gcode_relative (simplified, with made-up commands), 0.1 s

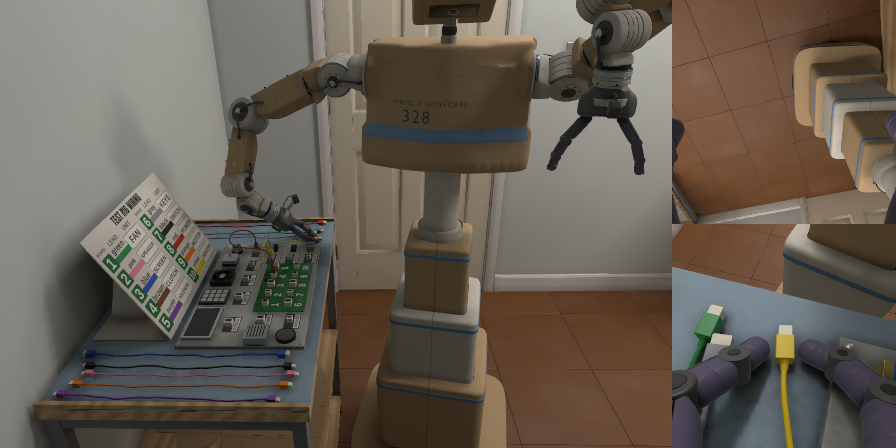R 11 -386 14, -34 69 -64, 90 44 0, 18, tips 0 -17 146, 0 17 147. L 360 303 416, 0 0 -100, 0 -100 0, 126, tips 0 75 146, 0 -74 147. Base. Camera 1364 98 772, -86 -26 -45, -27 96 -5

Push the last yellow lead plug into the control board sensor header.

T1 G91 G1 X0.0 Y0.0 Z0.0 A0.0 B0.0 C0.0 S9.7
T1 M100 (thumb) 0.0 2.2 -0.1
T1 M100 (index) 0.0 -2.6 0.0
